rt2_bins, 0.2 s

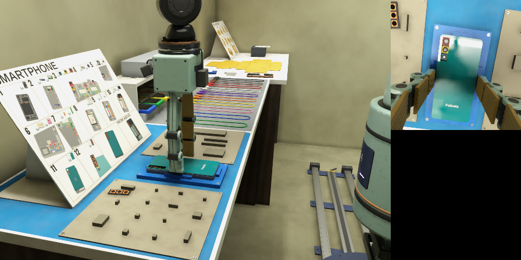R 595 280 849, 0 0 -100, 1 -100 0, 78. Camera 363 976 1181, 26 -90 -35, -96 -27 -1

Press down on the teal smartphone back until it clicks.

0 127 128 129 128 128 128 200
